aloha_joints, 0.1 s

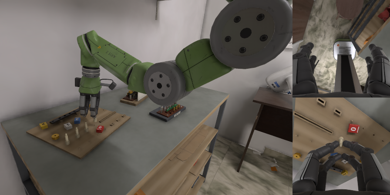R joints 29 -5 44 69 137 129 2, 475 -393 65, 10 2 -99, -24 97 0, 7, tips 18 -12 147, 18 11 147, -18 8 147, -18 -7 147. L joints -18 -23 85 55 108 162 -144, 452 79 190, 0 0 -100, 0 -100 0, 126, tips 18 74 147, 18 -74 147, -18 -74 147, -18 74 147. Torso joints 809. Base. Camera 190 102 357, 13 -92 -37, -99 -16 6
[-0.308, -0.394, 1.484, 0.960, 1.886, 2.819, -2.518, 1.00, 0.018, 0.074, 0.147, 0.018, -0.074, 0.147, -0.018, -0.074, 0.147, -0.018, 0.074, 0.147, 0.499, -0.095, 0.776, 1.196, 2.397, 2.257, 0.035, 0.06, 0.018, -0.012, 0.147, 0.018, 0.011, 0.147, -0.018, 0.008, 0.147, -0.018, -0.007, 0.147, 0.809, 0.000, 0.000, 0.000]

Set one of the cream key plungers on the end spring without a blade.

[-0.310, -0.397, 1.486, 0.962, 1.885, 2.819, -2.517, 1.00, 0.018, 0.074, 0.147, 0.018, -0.074, 0.147, -0.018, -0.074, 0.147, -0.018, 0.074, 0.147, 0.600, -0.148, 0.911, 1.188, 2.302, 2.410, -0.154, 0.00, 0.018, -0.006, 0.145, 0.018, 0.002, 0.144, -0.018, 0.003, 0.144, -0.018, -0.002, 0.144, 0.809, 0.000, 0.000, 0.000]
